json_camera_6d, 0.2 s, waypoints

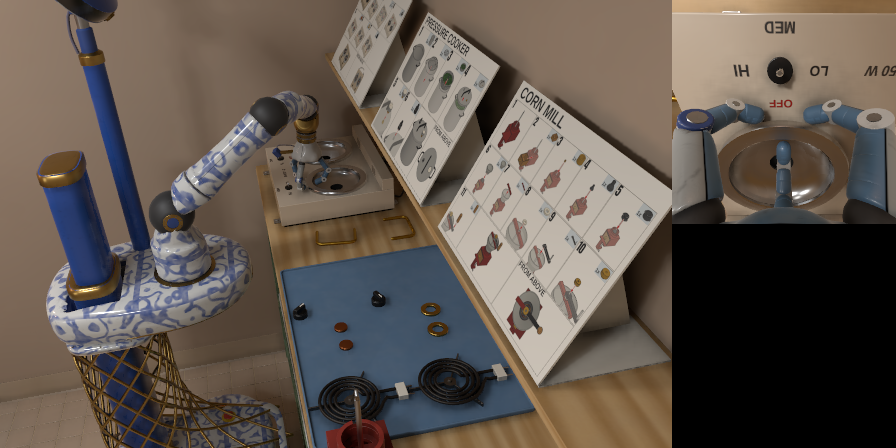R -90 -122 2075, -1 86 51, 33 -48 81, 48, tips 0 -32 133, 28 16 133, -28 16 133. Base. Camera 1034, -8 -85 -52
{"arm": {"position": [-0.090, -0.122, 2.075], "rotation": [-0.944, -0.175, 0.278, 0.328, -0.478, 0.815], "gripper": 0.048, "thumb": [0.000, -0.032, 0.133], "index": [0.028, 0.016, 0.133], "middle": [-0.028, 0.016, 0.133]}, "base": [0.000, 0.000, 0.000]}

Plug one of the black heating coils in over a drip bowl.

{"arm": {"position": [-0.090, -0.132, 2.069], "rotation": [-0.945, -0.168, 0.282, 0.328, -0.488, 0.809], "gripper": 0.048, "thumb": [0.000, -0.032, 0.133], "index": [0.028, 0.016, 0.132], "middle": [-0.028, 0.016, 0.133]}, "base": [0.000, 0.000, 0.000]}
